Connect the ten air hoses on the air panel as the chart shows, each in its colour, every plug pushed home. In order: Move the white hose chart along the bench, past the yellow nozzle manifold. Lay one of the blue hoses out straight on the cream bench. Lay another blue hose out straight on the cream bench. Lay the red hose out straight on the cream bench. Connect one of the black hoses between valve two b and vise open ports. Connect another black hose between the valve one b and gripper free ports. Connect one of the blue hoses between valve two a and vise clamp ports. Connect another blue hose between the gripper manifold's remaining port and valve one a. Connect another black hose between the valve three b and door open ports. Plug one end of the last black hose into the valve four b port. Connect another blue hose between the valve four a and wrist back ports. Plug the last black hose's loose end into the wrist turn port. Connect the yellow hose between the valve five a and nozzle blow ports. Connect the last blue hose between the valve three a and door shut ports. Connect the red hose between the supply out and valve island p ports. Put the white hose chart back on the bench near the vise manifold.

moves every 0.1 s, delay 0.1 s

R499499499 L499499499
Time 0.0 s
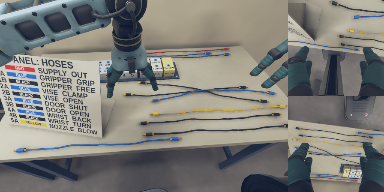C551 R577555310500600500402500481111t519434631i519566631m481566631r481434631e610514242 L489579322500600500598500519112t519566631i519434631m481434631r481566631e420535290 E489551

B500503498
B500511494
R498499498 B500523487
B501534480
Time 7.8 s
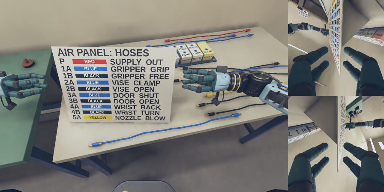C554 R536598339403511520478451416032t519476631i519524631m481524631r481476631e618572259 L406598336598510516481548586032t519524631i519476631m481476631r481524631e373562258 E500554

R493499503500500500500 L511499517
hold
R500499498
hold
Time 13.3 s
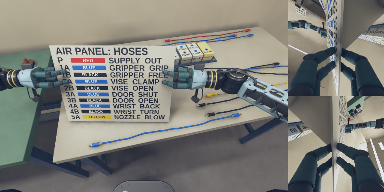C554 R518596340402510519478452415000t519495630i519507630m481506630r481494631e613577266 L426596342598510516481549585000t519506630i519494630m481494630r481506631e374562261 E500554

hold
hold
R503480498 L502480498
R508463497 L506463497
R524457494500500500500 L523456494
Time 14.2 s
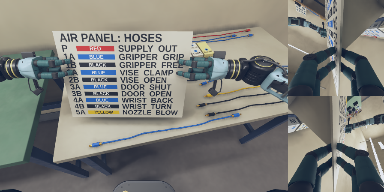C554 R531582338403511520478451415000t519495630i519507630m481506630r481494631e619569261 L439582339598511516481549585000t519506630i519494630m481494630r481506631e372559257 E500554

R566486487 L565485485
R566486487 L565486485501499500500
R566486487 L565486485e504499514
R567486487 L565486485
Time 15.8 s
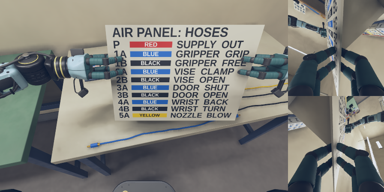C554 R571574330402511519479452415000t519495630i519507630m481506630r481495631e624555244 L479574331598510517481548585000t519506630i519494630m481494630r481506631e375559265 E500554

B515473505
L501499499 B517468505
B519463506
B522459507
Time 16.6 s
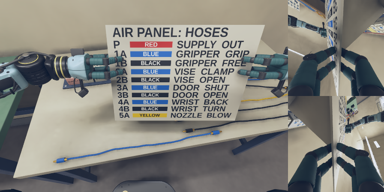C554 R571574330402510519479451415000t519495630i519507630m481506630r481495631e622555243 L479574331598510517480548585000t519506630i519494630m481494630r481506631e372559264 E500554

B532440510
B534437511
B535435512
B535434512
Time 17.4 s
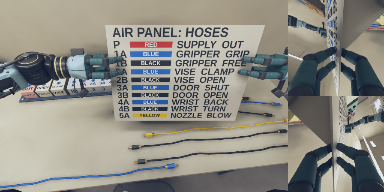C554 R571574330402510519479452415000t519495630i519507630m481506630r481495631e621555242 L479574331598510517480548585000t519506630i519494630m481494630r481506631e371559264 E500554

B537433512
B536433512
B535435511
B534437511
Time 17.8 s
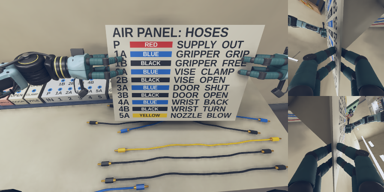C554 R571574330402510519479451415000t519495630i519507630m481506630r481495631e620555242 L479574331598510517480548585000t519506630i519494630m481494630r481506631e371559264 E500554

B533440511
B531442511
Rr500543455 B529445510
B527449509
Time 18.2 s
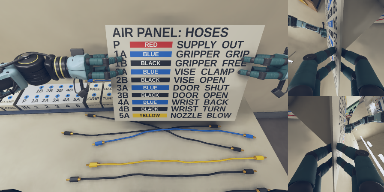C554 R571574330402510519479451415000t519495630i519507630m481506630r481495631e621554242 L479574331598510517480548585000t519506630i519494630m481494630r481506631e371559264 E500554

B525453508
B523457507
B521462507
B518467506
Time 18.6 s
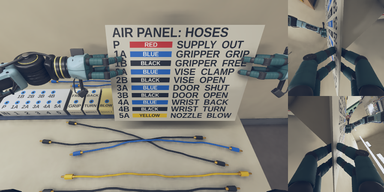C554 R571574330402510519479451415000t519495630i519507630m481506630r481495631e622554243 L479574331598510517480548585000t519506630i519494630m481494630r481506631e372559264 E500554

B515472505
B512477504
B510482503
B507488502
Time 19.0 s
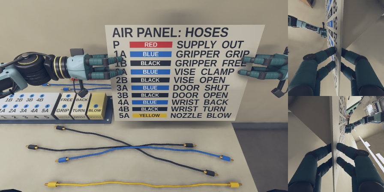C554 R571574330402510519479451415000t519495630i519507630m481506630r481495631e622554243 L479574331598510517480548585000t519506630i519494630m481494630r481506631e373559264 E500554

B503493501
hold
hold
hold
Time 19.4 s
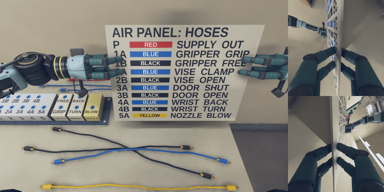C554 R571574330402510519479451415000t519495630i519507630m481506630r481495631e624554244 L479574331598510517480548585000t519506630i519494630m481494630r481506631e374559265 E500554

hold
Li500542461m500542462r500458456
hold
hold
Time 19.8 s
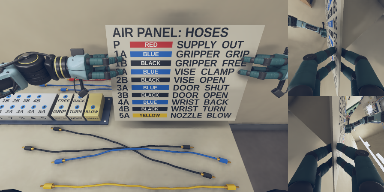C554 R571574330402510519479451415000t519495630i519507630m481506630r481495631e624555244 L479574331598510517480548585000t519506630i519494630m481494630r481506630e374559265 E500554

hold
R499515498 L499516498500500500500
R499532497 L499532498
R499545497 L499546498
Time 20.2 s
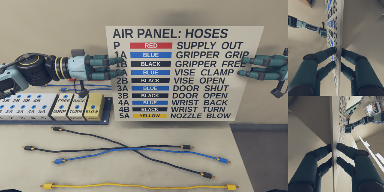C554 R571576330402510519479452415000t519495630i519507630m481506630r481495631e624555245 L479576331598510517481548585000t519506630i519494630m481494630r481506630e375559265 E500554

R499548496 L499548498
R500543497 L499543497
R500535497 L500535497
R500526498 L500526497
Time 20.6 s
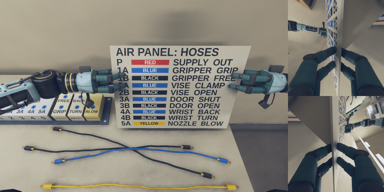C554 R571591329402510518479451415000t519495630i519507630m481506630r481495631e623559247 L479591331598510516481549585000t519506630i519494630m481494630r481506630e376565266 E500554

R499519498 L499519498
R499513499 L499513499
R499508499 L499508499
hold
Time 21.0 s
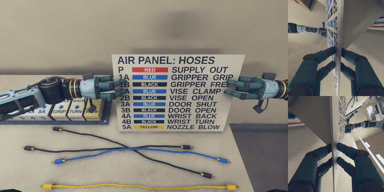C554 R571598329402510519479451415000t519495630i519507630m481506630r481495631e623562248 L479597330598510516481549585000t519506630i519494630m481494630r481506630e377568267 E500554

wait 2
Rt500517490i500474484m500474484r500528481 Lt500483491i500526484m500525485r500473482
Rt501500500i500499500m500499500r500499500 Lt501500500i500501500m500501500r500501500
Rt500498500i500502500m500502500r500498500 Lt500502500i500498500m500498500r500502500
Rt500496500i500504500m500504500r500496500 Lt500504500i500496500m500496500r500504500
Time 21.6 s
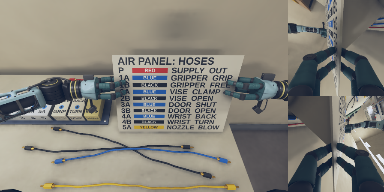C554 R571598329402510519479451415000t519493631i519507630m481507630r481493631e623562249 L479598331598510516481549585000t519507630i519493630m481493630r481507631e377568267 E500554

Rt500490500i500510500m500510500r500490500 Lt500510500i500490500m500490500r500511500
Rt500476499i500525499m500525499r500476499 Lt500524500i500475500m500475500r500524500
Rt500480500i500521500m500521500r500479500 Lt500520500i500479500m500479500r500520500
Ri500513500m500513500r500486500 Lt500512500i500487500m500487500
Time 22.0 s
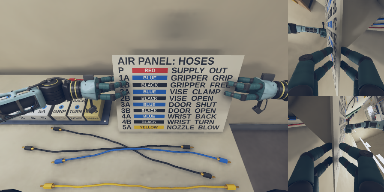C554 R571598329402511519478451415021t519481631i519518631m481518631r481482631e623562249 L479598330598510517480549585021t519519631i519482631m481482631r481518631e377568267 E500554

hold
hold
hold
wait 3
R509499498 L494500499
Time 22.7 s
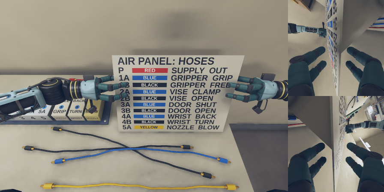C554 R571598329402511519478451415046t519469631i519531631m481531631r481469631e623562248 L479598330598510517480548585045t519531631i519469631m481469631r481531631e377568267 E500554

R524499498 L484499499
R540497496 L473498499
R549495492 L465495498
R547492482 L463492495
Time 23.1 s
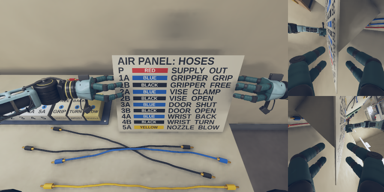C554 R579598329402511519478451415046t519469631i519531631m481531631r481469631e623562248 L474598330598510517480549585046t519531631i519469631m481469631r481531631e376567265 E500554

R539488469 L465488491
R526485457 L470485488
R513483449 L478483485
R503483445 L484483484
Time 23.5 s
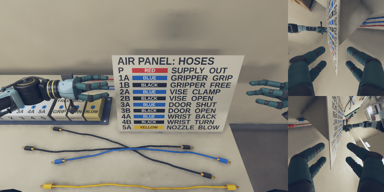C554 R591594319402511519478452415046t519469631i519531631m481531631r481469631e624557244 L463594328598511517480548585046t519531631i519469631m481469631r481531631e372563258 E500554

R496484443 L490484484
R493485442e493455467 L493485485
R491485442 L495486485
R492487452 L496489487
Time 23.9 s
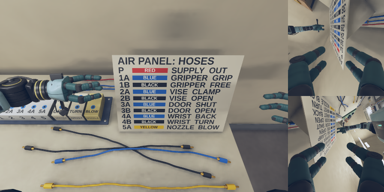C554 R591590302403511520477452415046t519469631i519531631m481531631r481469631e623541233 L460589324598511517480548585046t519531631i519469631m481469631r481531631e370559252 E500554

R494491468 L498493491
hold
hold
hold
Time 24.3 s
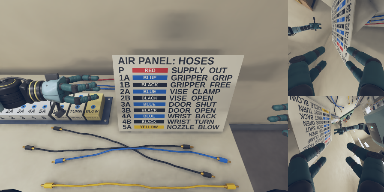C554 R589587292402511519478452415046t519469631i519531631m481531631r481469631e621533227 L459587321598510517480548585046t519531631i519469631m481469631r481531631e370557249 E500554

hold
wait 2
L499499498
R498500498 L498500498
hold
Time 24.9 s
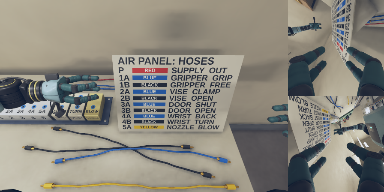C554 R589587292402511519478451415046t519469631i519531631m481531631r481469631e621533227 L459587321598510517480548585046t519531631i519469631m481469631r481531631e370557249 E500554

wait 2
R500499499
hold
L500499499m500499500
Lt500505502i500494502m500494502r500505502
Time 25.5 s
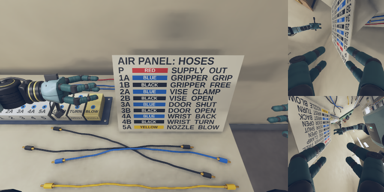C554 R588587292402511519478451415046t519469631i519531631m481531631r481469631e620532226 L459587321598510517480549585046t519531631i519469631m481469631r481531631e370556248 E500554

Lt500517503i500483503m500483503r500516503
Lt500527501i500472501m500472501r500527501
Lt500528498i500471498m500471498r500529498
Lt500519497r500521497
